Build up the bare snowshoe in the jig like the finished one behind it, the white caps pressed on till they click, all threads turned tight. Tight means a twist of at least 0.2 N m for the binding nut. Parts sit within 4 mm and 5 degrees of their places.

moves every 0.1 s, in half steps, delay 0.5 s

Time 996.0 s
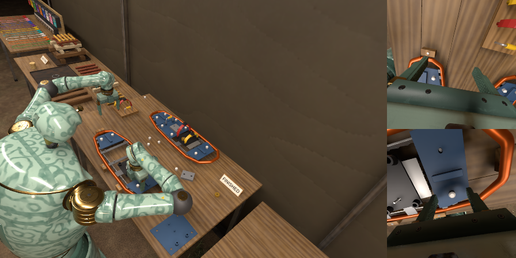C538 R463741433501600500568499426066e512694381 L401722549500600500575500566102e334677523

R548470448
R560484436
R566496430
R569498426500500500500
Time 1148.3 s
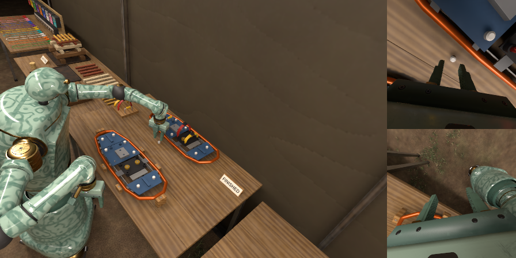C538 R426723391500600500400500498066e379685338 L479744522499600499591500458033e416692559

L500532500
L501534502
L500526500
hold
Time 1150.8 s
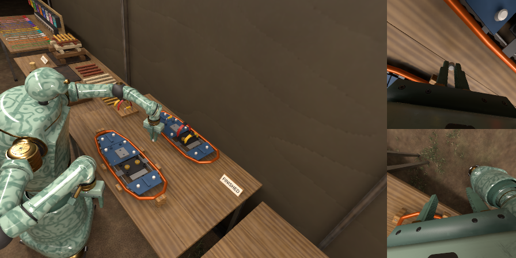C538 R426723391500600500400500498066e379685338 L468739511502600500591499458014e415688561

L427494428
L426498429
L427500428
L427504428
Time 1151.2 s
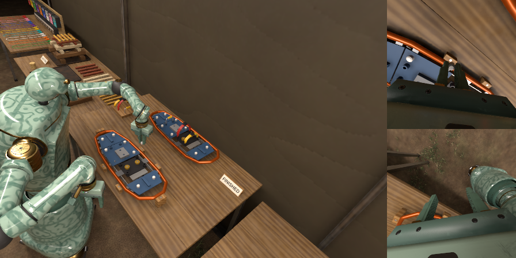C538 R426723391500600500400500498066e379685338 L453734496501600500591499458014e416683558

L439510441
L460520460
L478522479
L490514491
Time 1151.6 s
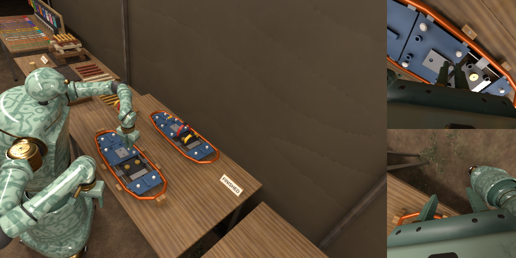C538 R426723391500600500400500498066e379685338 L438733481501600500591499458014e418679550

L497504497
hold
L498500501
hold
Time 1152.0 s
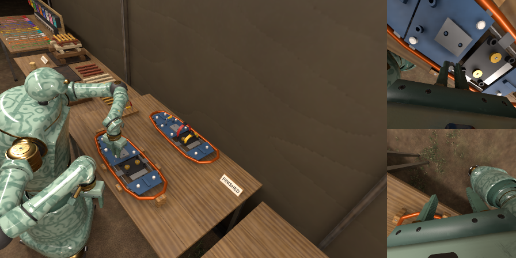C538 R425723391500600500400500498066e379685338 L427737470500600500591500457014e420679542

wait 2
L498506501
L498516501
L497518499
L497516499
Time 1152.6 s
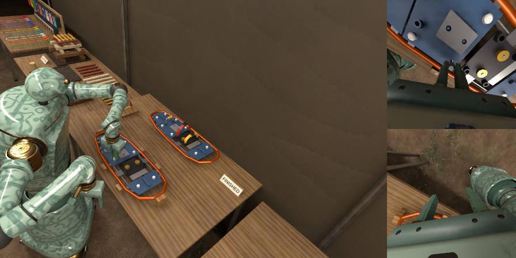C538 R426723391500600500400500498066e379685338 L426738470500600500591500457014e420680542

hold
L498502501
L500500500
hold
L500500500501500502512
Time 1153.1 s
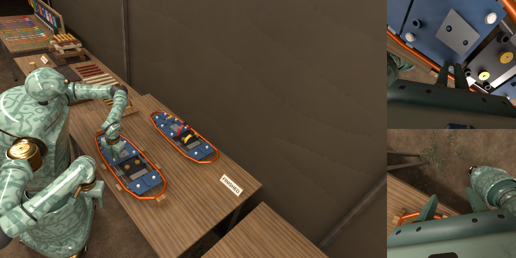C538 R426723391500600500400500498066e379685338 L426741469500600500591500457014e420682542

hold
hold
L498498501
L498496501
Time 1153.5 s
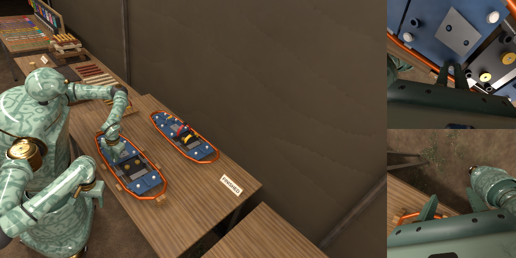C538 R426723391500600500400500498066e379685338 L426742469500600500591500457014e420682542

L498488501
L497480499
L499482498
L500492500
hold
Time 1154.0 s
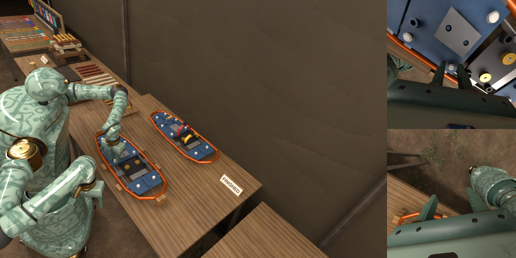C538 R426723391500600500400500498066e379685338 L426742470499600500591501457026e420682542

hold
L498498501499500498473
hold
hold
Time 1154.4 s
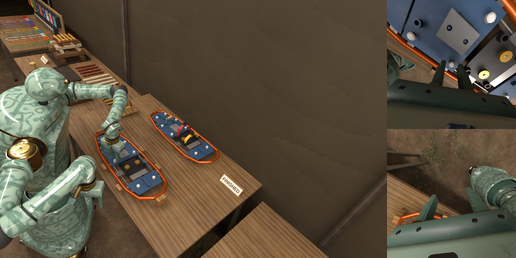C538 R426723391500600500400500498066e379685338 L426739469499600500591501458026e420680541

hold
L500502500
L500506500
L498512501
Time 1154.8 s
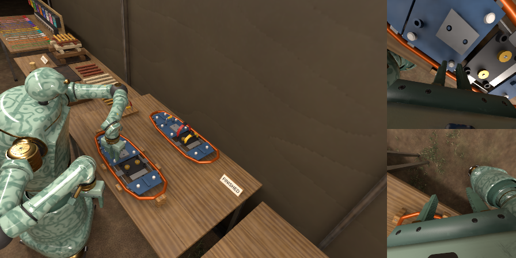C538 R426723391500600500400500498066e379685338 L426739470500600500591500457000e420680542

L498516501
L500516500
L500522500
L500528500
hold
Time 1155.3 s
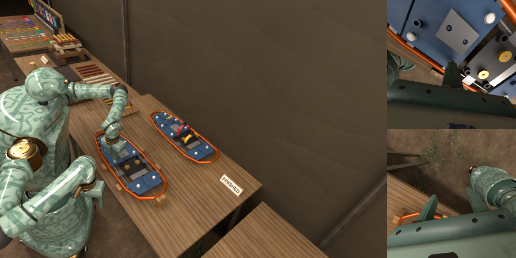C538 R426723391500600500400500498066e379685338 L426740470500600500591500458000e420681542

L500526500
L500508500
L500492500
R500498500 L499488498
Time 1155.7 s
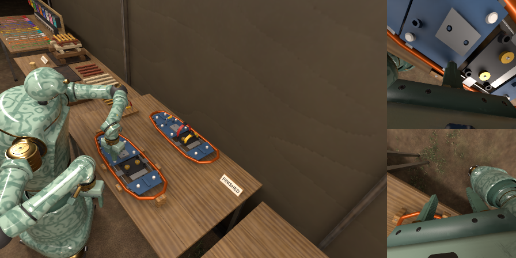C538 R425722391500600500400500498066e379685338 L426741470501600500591499457000e420682542

hold
hold
hold
hold
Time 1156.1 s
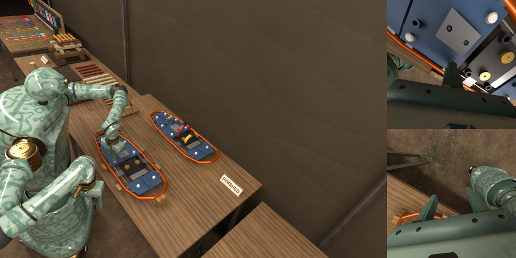C538 R426723391500600500400500498066e379685338 L426740470500600500590500457000e420681542

hold
L498500501500500500527
hold
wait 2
L500506500
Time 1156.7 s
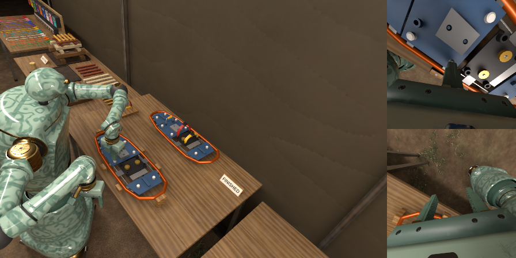C538 R425722391500600500400500498066e379685338 L426739469500600500591500457000e420680542

L500518500e502522499
L500520500
L498512501
hold
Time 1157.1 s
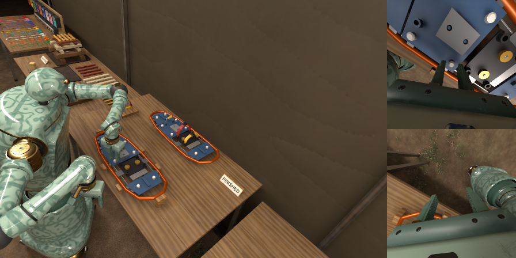C538 R425723391500600500400500498066e379685338 L426739469500600500591500457027e420680542

hold
hold
L500498500500500500473
hold
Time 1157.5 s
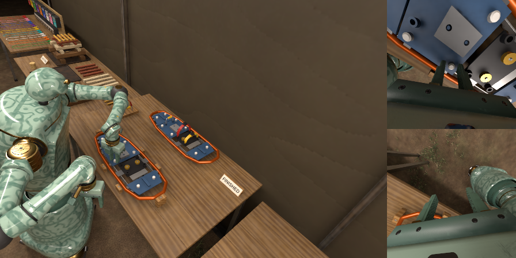C538 R426723391500600500400500498066e379685338 L426743469500600500591500458027e420684542

hold
hold
L500496500
L500492500
L500490500
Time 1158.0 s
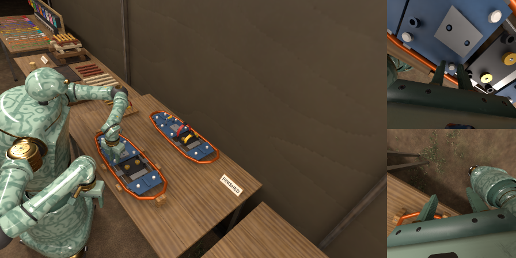C538 R425723391500600500400500498066e379685338 L426743469500600500591500458015e420684542

hold
hold
hold
L498494501500500500520
hold
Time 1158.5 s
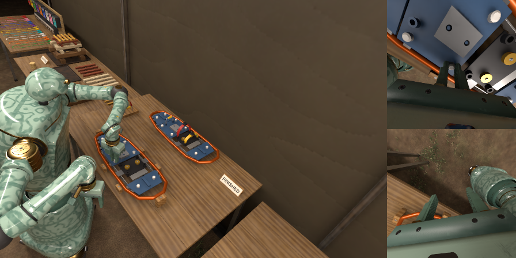C538 R426723391500600500400500498066e379685338 L426742469500600500590500457014e420683542

hold
hold
L499490503
L498472505
L495462526500502500500
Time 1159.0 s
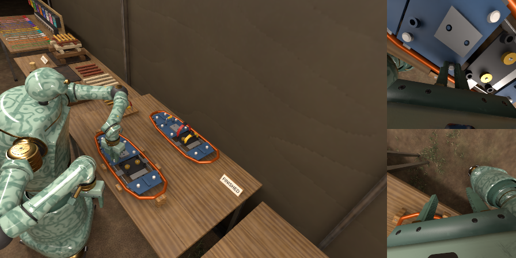C538 R425722391500600500400500498066e379685338 L426741469500600500590500457034e420683542

L492466555500504500500
L490476582500506500500
L486484599500508500500
L483488606500510500500
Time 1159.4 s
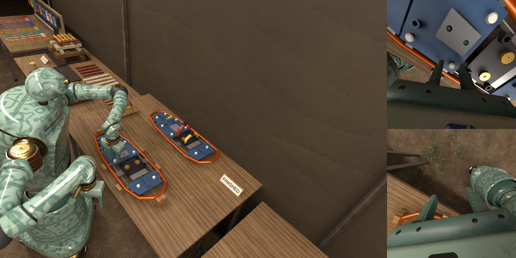C538 R426723391500600500400500498066e379685338 L426739470500600500591500457034e420681542

L479490608501510502500
L477490609503510501500e449508598
L477490609503510501500
L480492610503510501500
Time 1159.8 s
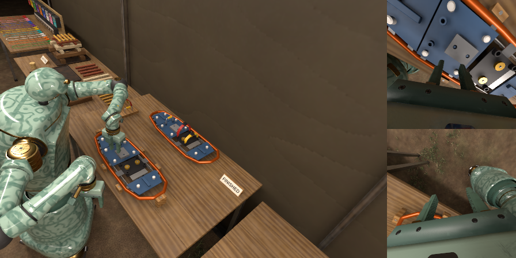C538 R426723391500600500400500498066e379685338 L424733485500600500589500454034e416677558

L482492609501508502500
L482490609501508502500
L480490610503510501500
L482490609502510499500
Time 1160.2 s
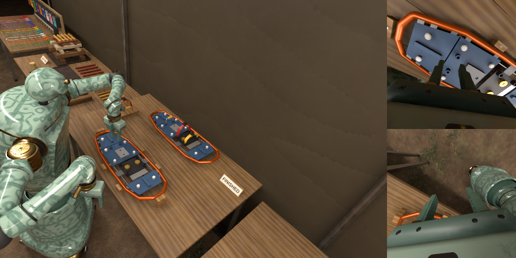C538 R425723391500600500400500498066e379685338 L420731508500600500585499447034e405678579

L482490609500510500500
L482490609501510502500
L482490609503508501500
L482490609503508501500
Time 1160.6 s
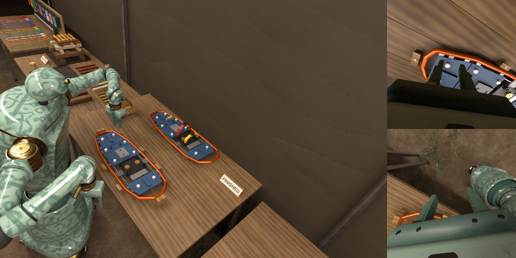C538 R425723391500600500400500498066e379685338 L416729531500600500581500442034e387680597

L480490610503510501500
L482490609500510500500
L482490609500510500500
L483490611503510501500
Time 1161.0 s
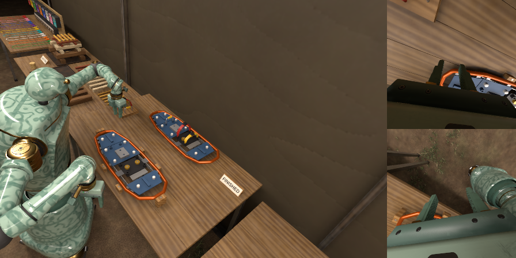C538 R425723391500600500400500498066e379685338 L413727554500600500577500437034e365683608

L482492609503508501500
L483496611502508499500
L483502611502510499500
L484514593502508499500
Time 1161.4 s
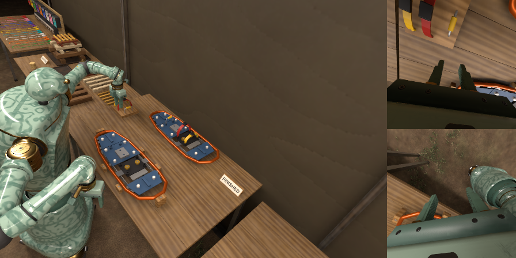C538 R425723391500600500400500498066e379685338 L409725576500600499573499431034e346685611

L489532558
L494532528503502501500
L498518512
hold
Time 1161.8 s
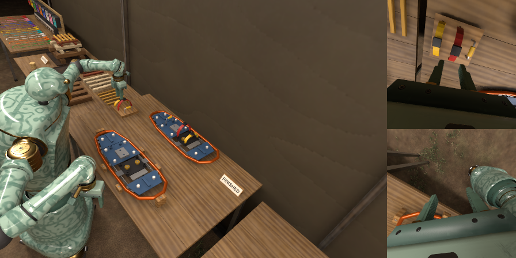C538 R425722391500600500400500498066e379685338 L405724599501600500568500427034e335685611

L498500501500500500500
hold
hold
L502514499499500498500
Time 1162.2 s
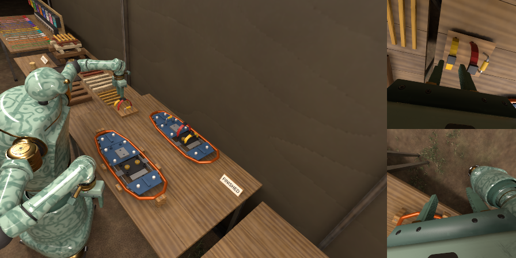C538 R425723391500600500400500498066e379685338 L404729607500600501566500425034e332686611

L502530499499502498500
L500536500
L500534500
L500524500
L499514498
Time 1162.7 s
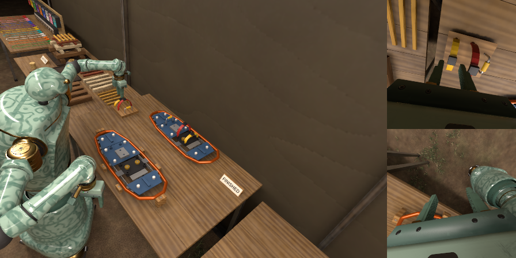C538 R425723391500600500400500498066e379685338 L404730607500600500566500425034e332686611

L499506498
hold
hold
L498498501500500500465
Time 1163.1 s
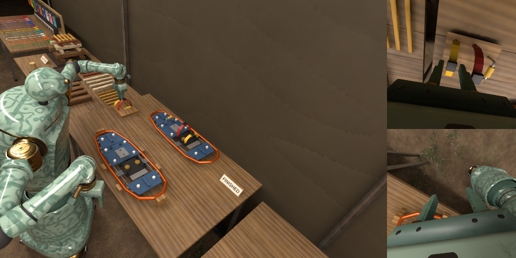C538 R425723391500600500400500498066e379685338 L404737607501600500565500424034e331686611

hold
hold
L500500500
L500496500
L500480500
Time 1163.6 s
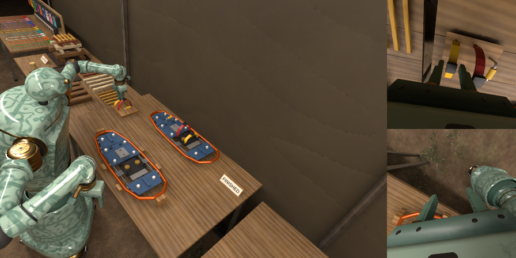C538 R425723391500600500400500498066e379685338 L404738607501600500565500424034e331686611

L499458498
L500434496
L503418490
L506404483
L510402472
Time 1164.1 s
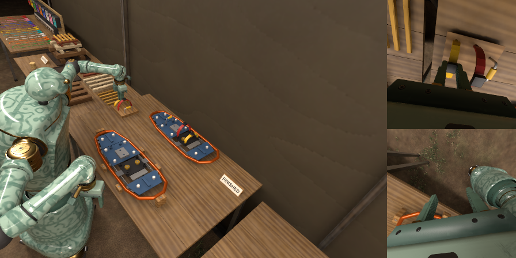C538 R425723391500600500400500498066e379685338 L404738607500600500565500424021e331686611

L519424447
L528452420
Re500502500 L534480402e562486498
L536496397
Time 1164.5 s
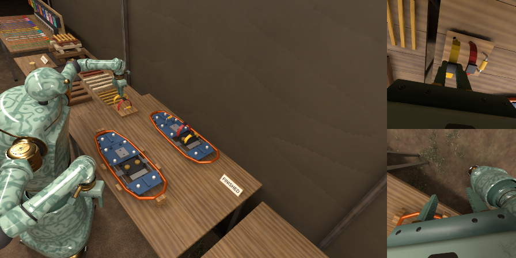C538 R425722391500600500400500498066e379685338 L404723606501600500565500424021e334685611

L533504396
L534508393
L535510395
L537510394
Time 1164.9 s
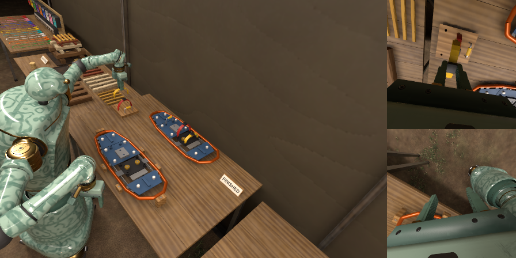C538 R425722391500600499400500498066e379685338 L409709593501600501565500424021e347683611

L535508395
L534508393
L535510395
L537510394
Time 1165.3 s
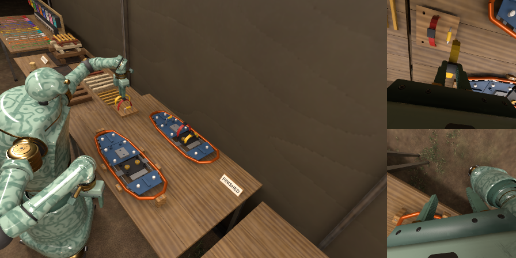C538 R425722391500600499400500498066e379685338 L417710571500600501565501424021e362680608

L537510394
L536508392
L535508395
L537510394
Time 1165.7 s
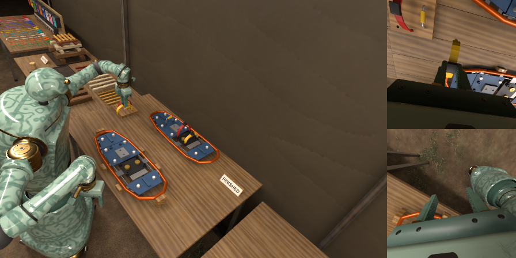C538 R425723391500600499400500498066e379685338 L424712549500600501565501424021e381677600

L537510394
L537510394e561508410
L537510394
L537510394
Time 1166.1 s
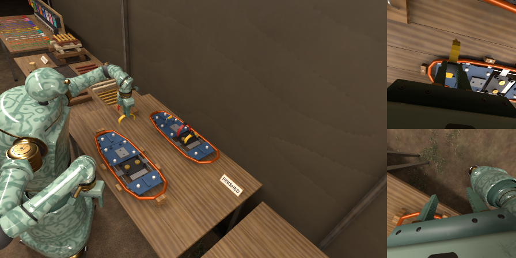C538 R425723391500600499400500498066e379685338 L432714527500600501565501424021e399675586

L535508395
L535510395
L537510394
L538510396
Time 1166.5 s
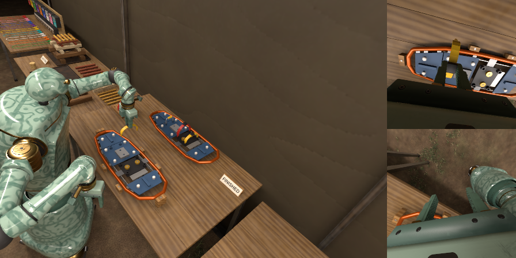C538 R425723391500600499400500498066e379685338 L439716505500600501565501424021e412676567

L537510394
L535512399
L527520422
L519524451
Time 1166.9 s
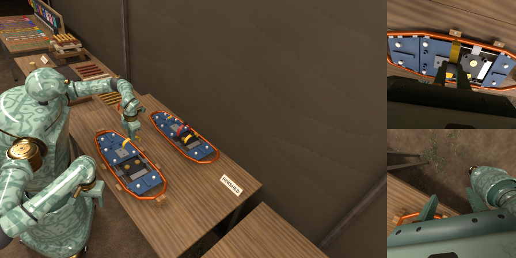C538 R425723391500600499400500498066e379685338 L447718483499600501565501424021e419676545

L512518478
L505508491
hold
L500500500499500498500
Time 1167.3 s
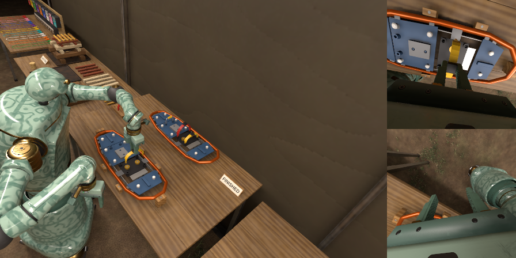C538 R425723391500600499400500498066e379685338 L454720462499600501565501424021e419678522

hold
hold
L498506501
L497512499
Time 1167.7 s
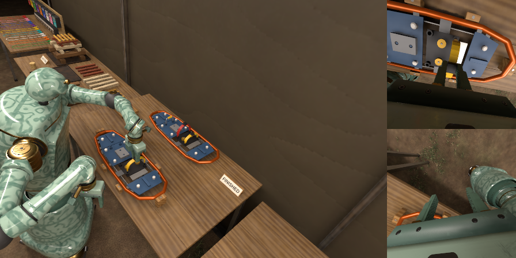C538 R425723391500600500400500498066e379685338 L456723457500600500565500424021e419680518

L498516501
L498518501
L498522501
L498522501
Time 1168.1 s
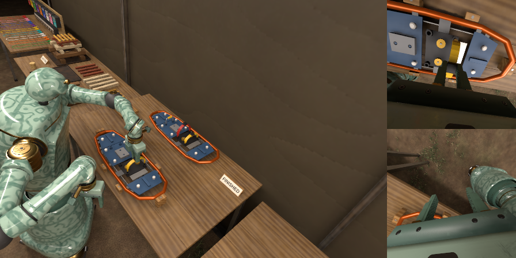C538 R425723391500600500400500498066e379685338 L457724457501600500565499424021e419680519

L500514500
hold
hold
hold
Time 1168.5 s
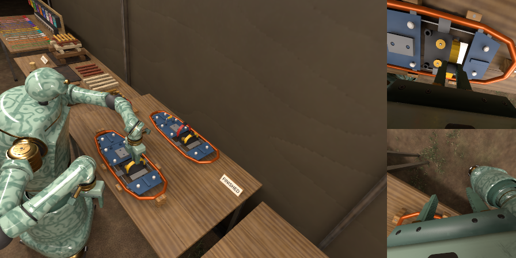C538 R425723391500600500400500498066e379685338 L456728457501600500565499424021e419683519

L498504501500500500512
hold
L500502500
hold
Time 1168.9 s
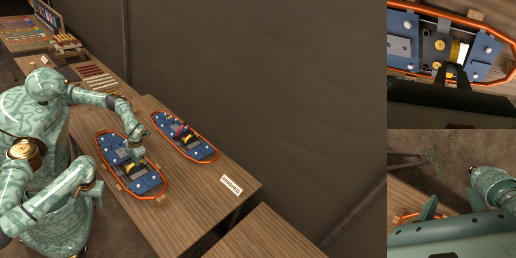C538 R425723391500600500400500498066e379685338 L456730457501600500565499424021e419684519

L498486501
L498466501
L498446505
L495430513
L489438541
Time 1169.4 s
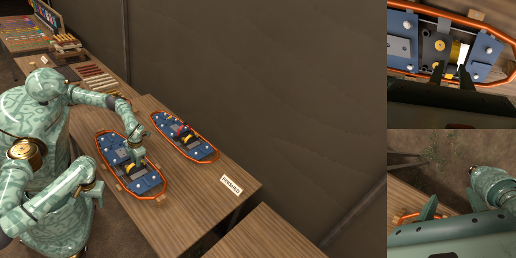C538 R425723391500600500400500498066e379685338 L456731457501600500565499424033e419684519

L479466576
L472492602501500502500
L470504612
L469508610e488512615
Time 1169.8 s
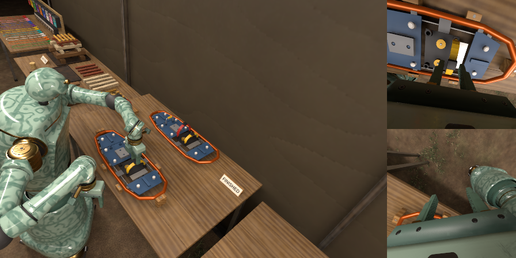C538 R425723391500600500400500498066e379685338 L456723458501600500565499424033e419678520

L469510610e481516612
L469512610e474516606
L469512610
L468510608
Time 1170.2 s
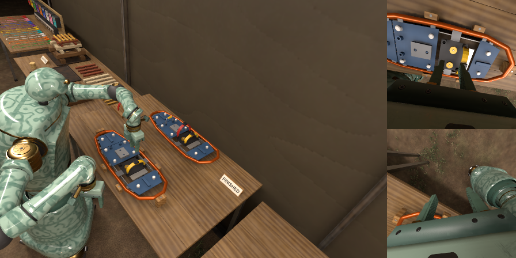C538 R426723391500600500400500498066e379685338 L452716474501600500565499424033e419675541

L468510608
L469510610
L469510610
L469510610
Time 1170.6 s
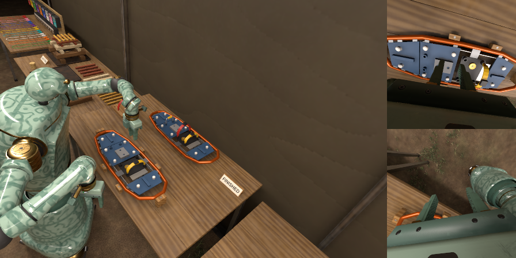C538 R425723391500600500400500498066e379685338 L445718497501600500565499424033e414679564

L469510610
L469510610
L468510608501500502500e423522560
L468510608
